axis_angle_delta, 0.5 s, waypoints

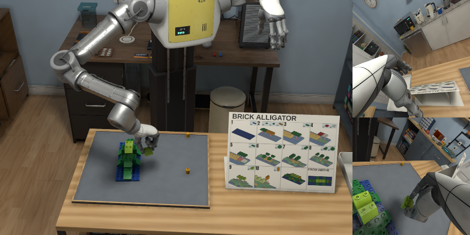R 491 -334 102, 0 0 -100, -12 99 0, 13, tips 15 31 134, 16 72 135, 7 48 68, -11 46 60. L 578 96 552, 0 0 -100, -100 0 0, 104, tips 9 10 133, 25 -112 135, 6 -113 135, -11 -113 131. Base. Camera 1781 -711 1222, -76 29 -58, 36 93 1

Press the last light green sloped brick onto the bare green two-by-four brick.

right position: -3.7 -7.1 -0.3; rotation: 0.02 0.00 -1.00 25.7; gripper: 0.0; thumb: 0.2 2.6 -0.9; index: 0.4 -2.6 -0.9; middle: 0.0 0.0 0.0; ring: 0.0 -0.1 0.1
left position: 0.0 0.0 0.0; rotation: -0.19 -0.94 0.30 0.1
base: 0.0 0.0 0.0
